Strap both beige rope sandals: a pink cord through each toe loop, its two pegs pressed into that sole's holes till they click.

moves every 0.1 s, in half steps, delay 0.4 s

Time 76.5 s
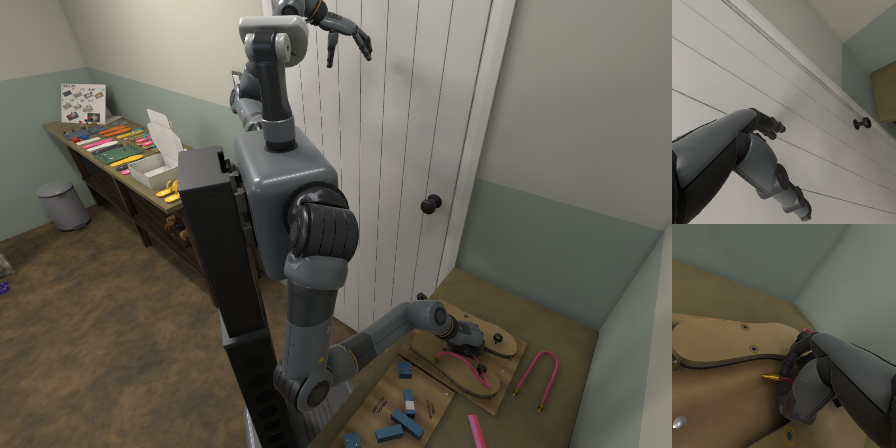C536 R585711393513599505599487503000t517534608i525555609m506544575r487541567e481655338 L510549529518594527402518503096t517513622i529394623m506393625r482393621e426578534

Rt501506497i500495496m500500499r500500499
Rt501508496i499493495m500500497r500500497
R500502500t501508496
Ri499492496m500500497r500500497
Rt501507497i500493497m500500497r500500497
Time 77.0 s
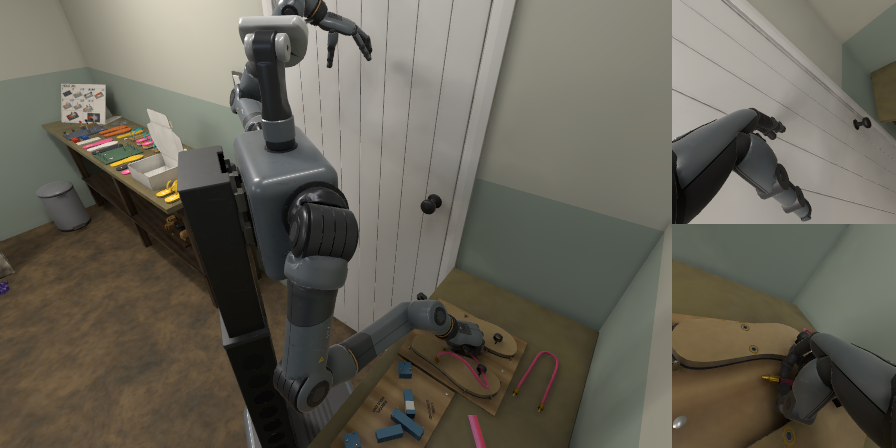C536 R585712393513599505599487503000t517535608i524554610m506544575r487541566e481655338 L510549529518594527402518503096t517513622i529394623m506393625r482393621e426578534

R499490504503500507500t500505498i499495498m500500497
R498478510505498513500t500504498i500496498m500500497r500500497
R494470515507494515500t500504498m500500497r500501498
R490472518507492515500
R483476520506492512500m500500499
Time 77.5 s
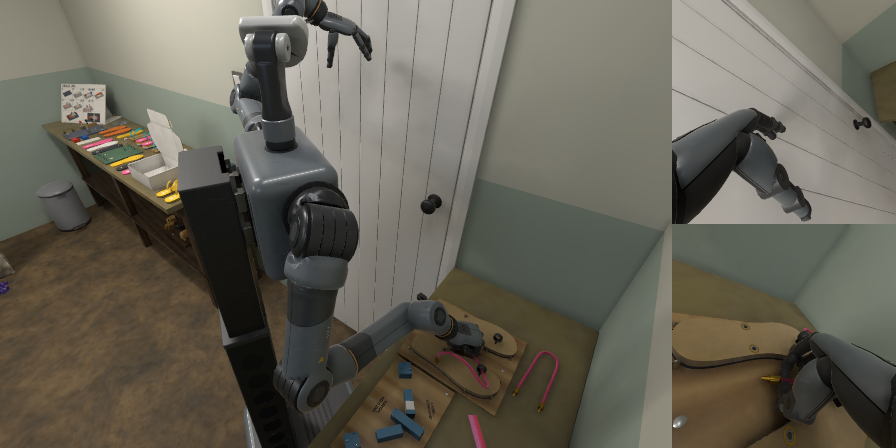C536 R585710393510599507599490503000t517536608i524553609m506544569r487541561e481655338 L510549529518594527402518503096t517513622i529394623m506393625r482393621e426578534

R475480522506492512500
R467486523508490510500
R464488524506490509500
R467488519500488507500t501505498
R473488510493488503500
